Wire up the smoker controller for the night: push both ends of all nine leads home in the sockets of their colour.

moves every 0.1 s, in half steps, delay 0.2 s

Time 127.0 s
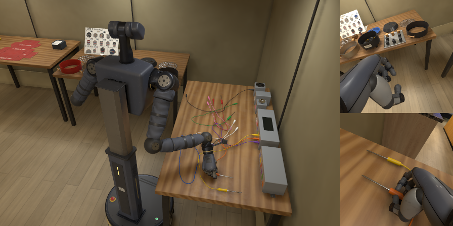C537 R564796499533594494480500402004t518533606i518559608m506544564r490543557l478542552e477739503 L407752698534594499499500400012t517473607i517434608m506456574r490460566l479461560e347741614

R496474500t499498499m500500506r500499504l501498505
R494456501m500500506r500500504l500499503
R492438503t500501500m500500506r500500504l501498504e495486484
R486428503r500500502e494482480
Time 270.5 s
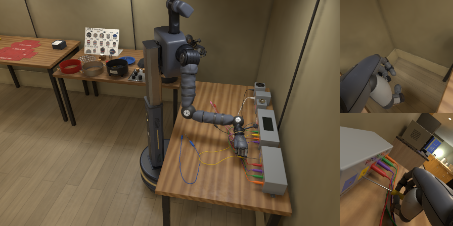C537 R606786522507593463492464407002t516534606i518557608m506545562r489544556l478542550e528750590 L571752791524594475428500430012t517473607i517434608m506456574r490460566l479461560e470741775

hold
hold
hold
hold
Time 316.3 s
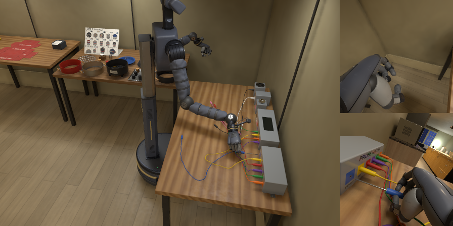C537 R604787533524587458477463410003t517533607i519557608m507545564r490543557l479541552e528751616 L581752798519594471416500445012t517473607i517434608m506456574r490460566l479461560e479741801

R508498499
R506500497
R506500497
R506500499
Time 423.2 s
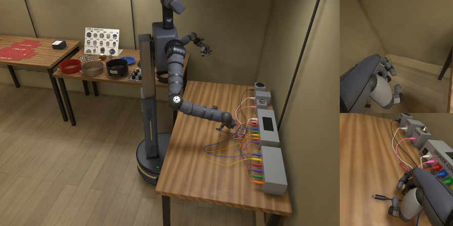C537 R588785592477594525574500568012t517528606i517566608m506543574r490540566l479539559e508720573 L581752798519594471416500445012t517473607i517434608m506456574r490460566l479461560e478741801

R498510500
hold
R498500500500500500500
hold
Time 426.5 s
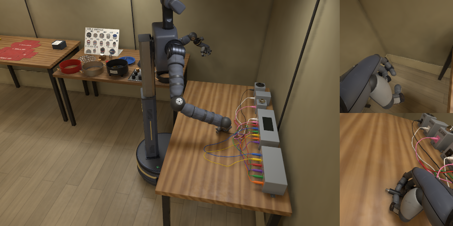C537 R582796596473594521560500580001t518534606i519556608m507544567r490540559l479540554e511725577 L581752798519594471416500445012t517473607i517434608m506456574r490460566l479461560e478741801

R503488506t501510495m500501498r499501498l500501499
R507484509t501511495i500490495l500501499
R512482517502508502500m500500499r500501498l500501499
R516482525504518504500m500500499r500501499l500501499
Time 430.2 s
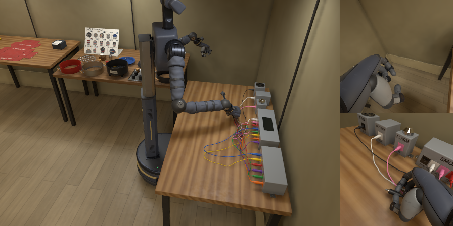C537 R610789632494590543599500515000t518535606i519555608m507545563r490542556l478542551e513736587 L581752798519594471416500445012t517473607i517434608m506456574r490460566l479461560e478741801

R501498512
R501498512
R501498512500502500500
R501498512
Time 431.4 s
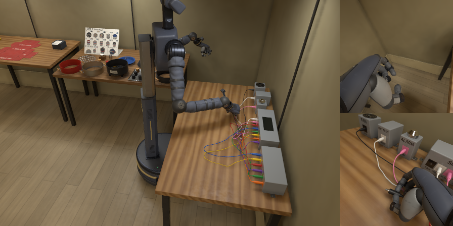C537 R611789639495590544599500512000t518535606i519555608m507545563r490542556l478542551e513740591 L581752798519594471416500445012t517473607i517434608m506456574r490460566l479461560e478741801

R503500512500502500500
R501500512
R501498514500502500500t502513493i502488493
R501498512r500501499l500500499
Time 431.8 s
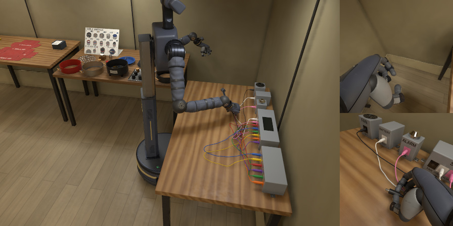C537 R612789642495590544599500511000t518535606i519555608m507545563r490542556l478542551e514741593 L581752798519594471416500445012t517473607i517434608m506456574r490460566l479461560e478741801

R501500512
R501500510t502511495i500490494
R501500506500502500500t502511494
Ri497490493
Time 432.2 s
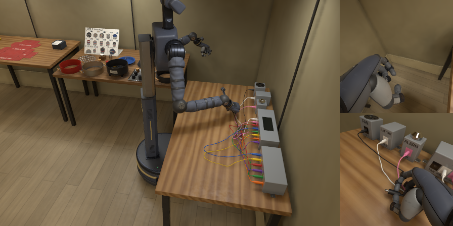C537 R612788644496590544600500510000t518535606i522555608m507545563r490543555l478542551e514742594 L581752798519594471416500445012t517473607i517434608m506456574r490460566l479461560e478741801

Rt503511494
Rt504511494
hold
hold
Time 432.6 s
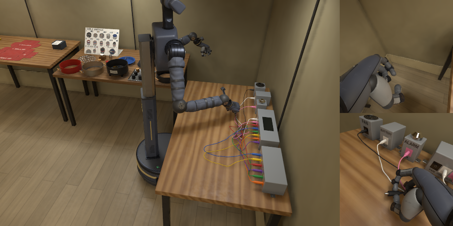C537 R612788645496590544600500509000t516535606i526554607m507545563r490543555l478542550e514742595 L581752798519594471416500445012t517473607i517434608m506456574r490460566l479461560e478741801

Rt505511494i495490494
hold
hold
Rt503511494i501491495
hold
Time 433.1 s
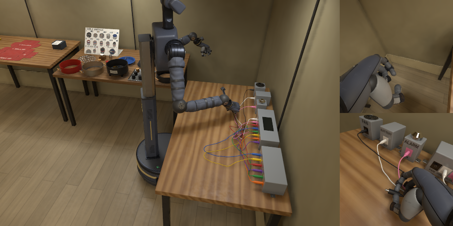C537 R612788645496590544600500509000t519535606i519555608m507545563r490543555l478542550e514742595 L581752798519594471416500445012t517473607i517434608m506456574r490460566l479461560e478741801

R502498498t502510495i502492496
R503496494t501509496i501493496
R507494487498504500500t501508496
R508490481498512502500
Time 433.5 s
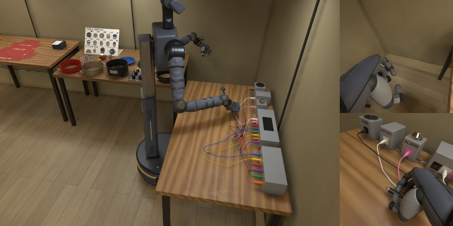C537 R612788644496590544600500509000t520535606i519555608m507545563r490543555l478542550e514742595 L581752798519594471416500445012t517473607i517434608m506456574r490460566l479461560e478741801

R510488479496526504500i501493496
R510490481497540506500t500507497
R508492483497548508500t500509496i501492495
R508492483495552507500t500510495i502491494
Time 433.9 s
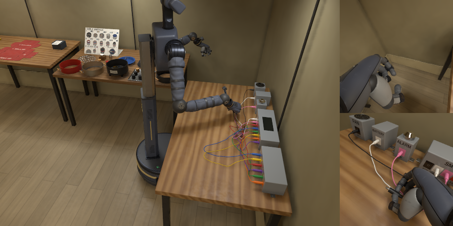C537 R614786641499591543600502499000t521535606i518556609m507545563r490543555l478542550e514743596 L581752798519594471416500445012t517473607i517434608m506456574r490460566l479461560e478741801

R508494483494554505500t501511494i502489493
R508494483494554503500t501513493
R509494485492554501500t501514492i501486490
R509494487490554497500t502515491i498485489
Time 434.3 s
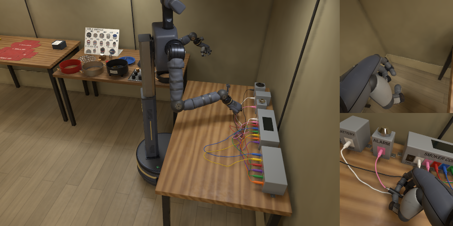C537 R617785637510592538592506461000t520535606i521556609m507545563r490543555l478542550e511750608 L581752798519594471416500445012t517473607i517434608m506456574r490460566l479461560e478741801

R509496487488554497500i498486490e512518563
R509496489486552495500t503514492i502486491e522510540
R509498491484552496500i503487492e530504523
R509500491482552496500t501513493i502488493e542500516
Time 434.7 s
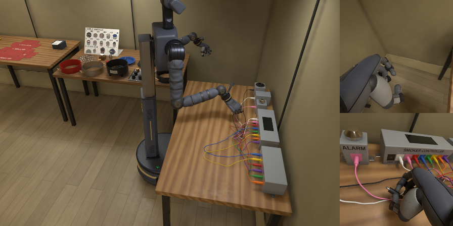C537 R619784633525594525568502427000t520535606i519555608m507545563r490543555l478542550e512755624 L581752798519594471416500445012t517473607i517434608m506456574r490460566l479461560e478741801

R511498493480550496500t501514493e553496509
R511500493478548496500t501514492i502487491e561492512
R511502491476550498500i501486490e570488516
R513502493476550500500t501513493i500487491e573488531
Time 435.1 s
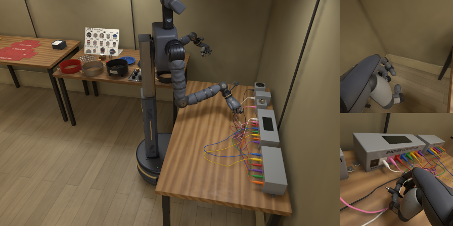C537 R621783630533594501535488407000t520535606i521555608m507545563r490543555l478542550e521755627 L581752798519594471416500445012t517473607i517434608m506456574r490460566l479461560e478741801

R513502493476544500500i502487492e567488546
R512504497480538502500t501510495i501490494
R510504497486528503500t501506497i501494496
R510506495490518503500i501494497
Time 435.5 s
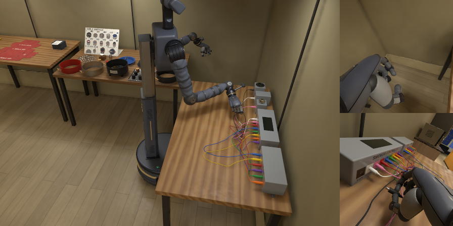C537 R624784627529591471499470405000t520535606i519555608m507545563r490543555l478542550e535753634 L581752798519594471416500445012t517473607i517434608m506456574r490460566l479461560e478741801

R508506495494510501500
hold
hold
hold
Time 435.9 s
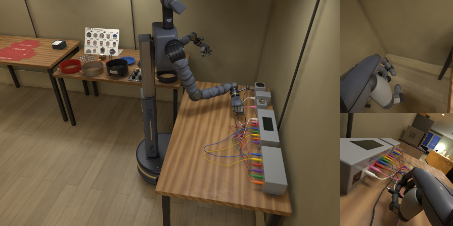C537 R626785626522589459485462409000t520535606i519556608m507545563r490543555l478542550e543750640 L581752798519594471416500445012t517473607i517434608m506456574r490460566l479461560e478741801

R512502497502500504500
R526506494503500508500
R541508492503500512500
R551508491503498516500
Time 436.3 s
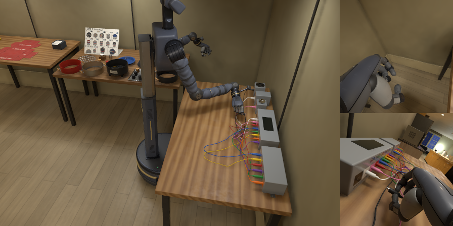C537 R627785625521589460485463408000t520535606i519556608m507545563r490543555l478542550e544750640 L581752798519594471416500445012t517473607i517434608m506456574r490460566l479461560e478741801

R551506491503498514500t500507497i502493496
R543504492503500512500t500509496i502491495
R530500493t500510495i502490494
R518498496t501512494i502488492
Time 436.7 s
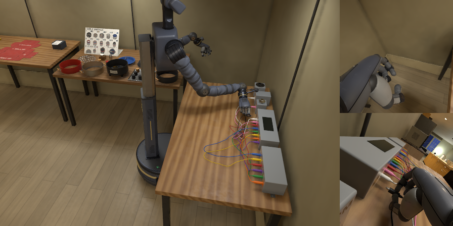C537 R638787623511592462490463408000t519535606i519556608m507545563r490543555l478542550e556743643 L581752798519594471416500445012t517473607i517434608m506456574r490460566l479461560e478741801

R508500497t501507497i501492495
Rt501506497i501493496
hold
hold
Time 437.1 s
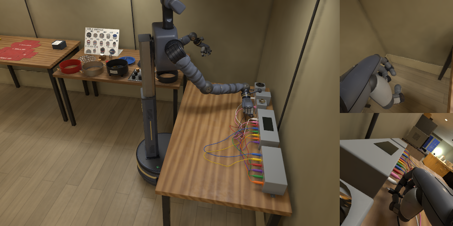C537 R641787622510592463490463407000t519535606i519555608m507545563r490543555l478542550e561739645 L581752798519594471416500445012t517473607i517434608m506456574r490460566l479461560e478741801

R502500500500506496500
R504500500497512494500
R506498501498512496500
R506498501500508496500
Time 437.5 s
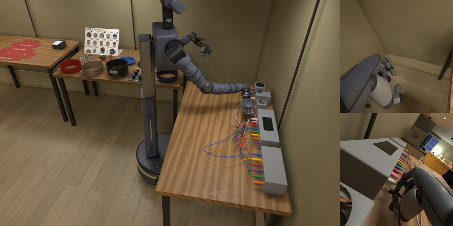C537 R642787622510592462486463408000t519535606i519555608m507545563r490543555l478542550e562739645 L581752798519594471416500445012t517473607i517434608m506456574r490460566l479461560e478741801

R506500499500504498500
R506500497
R508498497
R508500499
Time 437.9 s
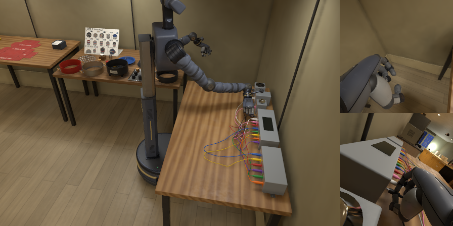C537 R643787622510591461481463409000t519535606i519555608m507545563r490543555l478542550e566735647 L581752798519594471416500445012t517473607i517434608m506456574r490460566l479461560e478741801

R508500499
R508500499
Rt501508497i501492495
Rt501509496i501490494
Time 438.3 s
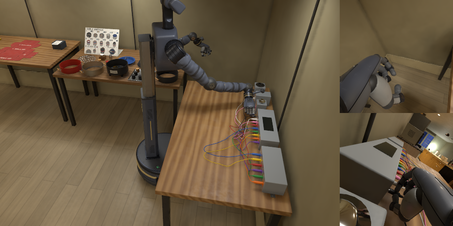C537 R644787622510591461481463409000t519535606i519555608m507545563r490543555l478542550e568733648 L581752798519594471416500445012t517473607i517434608m506456574r490460566l479461560e478741801

Rt502511495i502489493
Rt502512494i503488492
Rt503516491i504484489r500500501l501500501
R504500500t504524484i506478482
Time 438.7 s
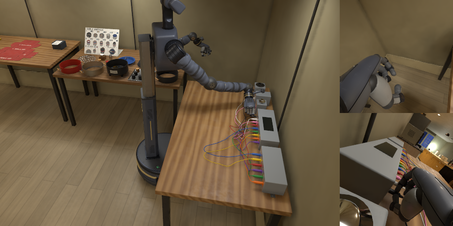C537 R645787622510591461481463409000t518535606i519555608m507545563r490543555l478542550e568733648 L581752798519594471416500445012t517473607i517434608m506456574r490460566l479461560e478741801

R506500499t504525483i506477481
R508498499t503526483
R512496499
R516498497i506476480r500500499
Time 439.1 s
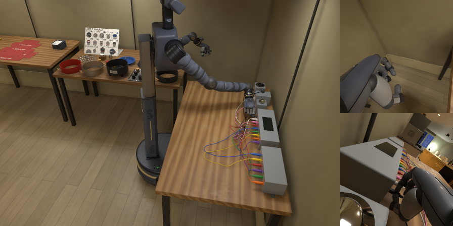C537 R645787622510591461481463409000t519536606i519555608m507545563r490543556l478542551e569732648 L581752798519594471416500445012t517473607i517434608m506456574r490460566l479461560e478741801

R518498496
R520498498
R522498498
R522496498
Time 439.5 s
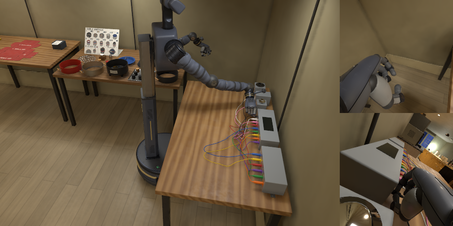C537 R646787622509591460481463409000t517536606i518556609m507545563r490543556l478542551e571730649 L581752798519594471416500445012t517473607i517434608m506456574r490460566l479461560e478741801

R522496498
R522496498
hold
hold
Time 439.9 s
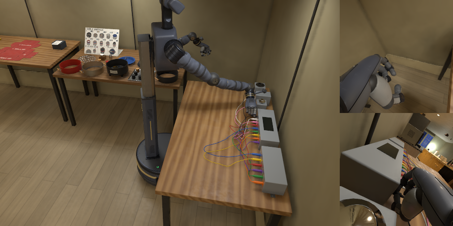C537 R647787622509591460480463409000t515537606i518556609m507545563r490543556l478542551e574726650 L580751798519594471416500445012t517473607i517434608m506456574r490460566l479461560e478741801

R512498499
R506498499
R500498500
R496498502
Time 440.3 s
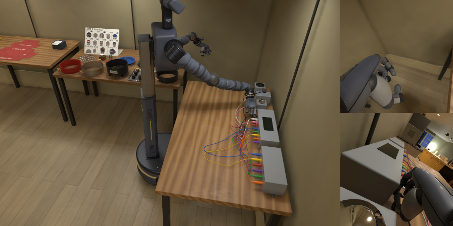C537 R647787622510591461481463409000t515537606i518556609m507545563r490543556l478542551e573727650 L580751798519594471416500445012t517473607i517434608m506456574r490460566l479461560e478741801

hold
R498498500 L500500500
hold
Rt504523483i505477481l500500499
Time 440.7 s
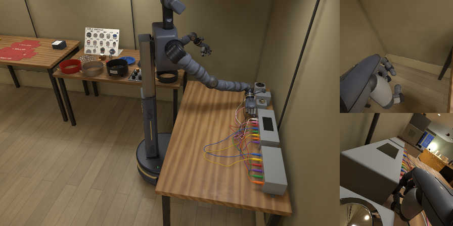C537 R647787622510591461481463409000t516537606i519556609m507545563r490543556l478542551e570730649 L581752798519594471416500445012t517473607i517434608m506456574r490460566l479461560e478741801

Rt503517489i504483488
R500500500t501506497i501493497l500501500
R502500500t500499500i500501500l500500501
Rt500498500i500502500
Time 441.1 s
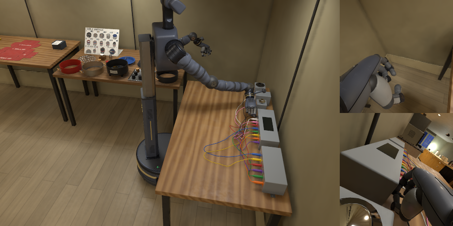C537 R647787622510591461481463409000t516536606i518556609m507545563r490543556l478542550e570731649 L581752798519594471416500445012t517473607i517434608m506456574r490460566l479461560e478741801

R504500500t500497500i500503499
R502500500t500496500i499504499
R498500502t501492500i499509499m500499505r500498503l500500502 L500500500
R494494505t501495500i499507499m500499506r500498506l501498505
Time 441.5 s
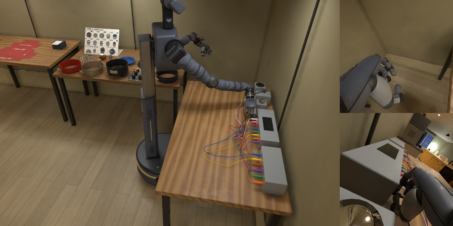C537 R647787622510591461481463409004t516533606i518559609m507545563r490543556l478542551e571730649 L581752798519594471416500445012t517473607i517434608m506456574r490460566l479461560e478741801

R493484507500498500500t501498500m500500506r500499504l501497504
R487472507502492498500m500500506r500497504l501498504
R481462510504482498500m500500505r500499505l501499504
R474460506508472495500l500500503
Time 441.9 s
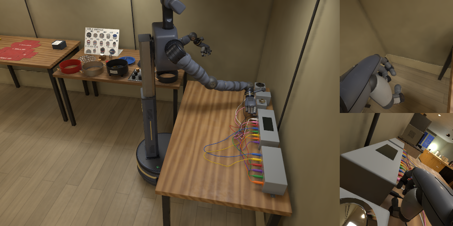C537 R646784623511592461482463409013t517527606i517566608m507544569r490541561l478539556e569732649 L581752798519594471416500445012t517473607i517434608m506456574r490460566l479461560e478741801

R470462505510464495500m500500502
R464462501510456495500e421548433
R458462498512450497500r500500501e416538421
R453462496514448497500e414528420
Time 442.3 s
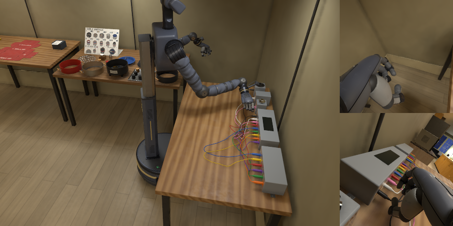C537 R640776625522593471503469405012t517528606i517567608m507544574r490540565l478539559e554744640 L581752798518594471416500445012t517473607i517434608m506456574r490460566l479461560e478741801

R449462495516448497500e416518419
R449464495516448499500e420506417
R449466495514446501500
R451466494514446503500
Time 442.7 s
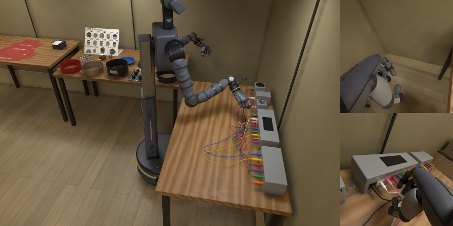C537 R630768625531595492540479411012t517528606i517567608m507544574r490540566l478539559e535751622 L581752798518594471416500445012t517473607i517434608m506456574r490460566l479461560e478741801

R451466494514448505500
R451468494515448507500
R451468494515448507500e450450412
R455470496513450507500
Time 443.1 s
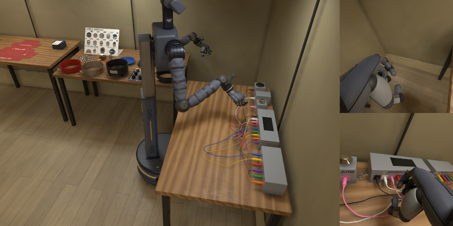C537 R619760625528595514573489433012t517528606i517567608m507544574r490540566l478539559e520747604 L581752798519594471416500445012t517473607i517434608m506456574r490460566l479461560e478741801

R462474498511456509500
R470478499509466507500
R476482500507476505500
R482488500502486504500
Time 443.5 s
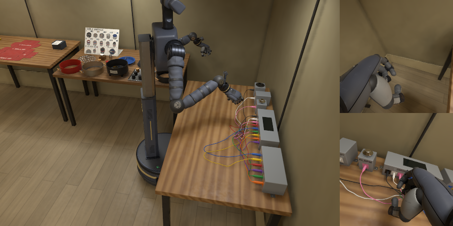C537 R609754624515594529593498462012t517528606i517567608m507544574r490540566l478539559e510736587 L581752798519594471416500445012t517473607i517434608m506456574r490460566l479461560e478741801

R492494501
R498498500
hold
hold
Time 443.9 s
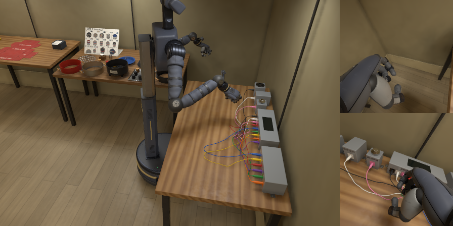C537 R605752625510594532596500471012t517528606i517567608m507544574r490540566l478539559e508732583 L581752798519594471416500445012t517473607i517434608m506456574r490460566l479461560e478741801

hold
hold
hold
hold
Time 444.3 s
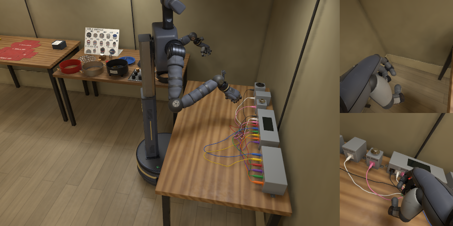C537 R606752625510594532596500471012t517528606i517567608m507544574r490540566l478539559e508732583 L581752798519594471416500445012t517473607i517434608m506456574r490460566l479461560e478741801

hold
hold
hold
hold
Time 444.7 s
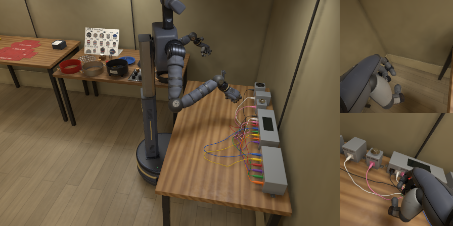C537 R605752625510594532596500471012t517528606i517567608m507544574r490540566l478539559e508732583 L581752798519594471416500445012t517473607i517434608m506456574r490460566l479461560e478741801

done
